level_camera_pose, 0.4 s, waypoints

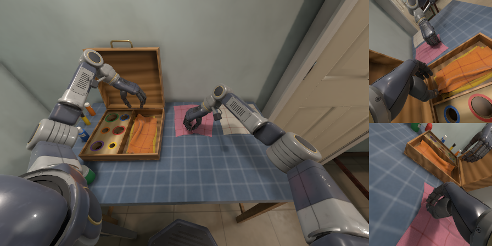R 42 507 450, -2 100 0, -100 -2 5, 0, tips 16 45 121, 21 59 124, 4 59 124, -13 57 122, -28 59 109. L -243 404 512, 0 100 0, -100 0 -10, 41, tips 15 -19 125, 21 -75 125, 4 -75 125, -13 -76 121, -27 -77 110. Base. Head 14 46. Camera 533, 0 72 69, 100 0 0
R510627362498600500400498505000t500500500i500500500m500500500r500500500l500500500 L439601378500600500400500490041t500500500i500500500m500500500r500500500l500500500 B500500500 E500500

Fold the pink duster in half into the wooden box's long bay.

R510626362t500504499i500495499m500498499r500499500l500499500 L441601378500600500400500490042i500499500m500499500
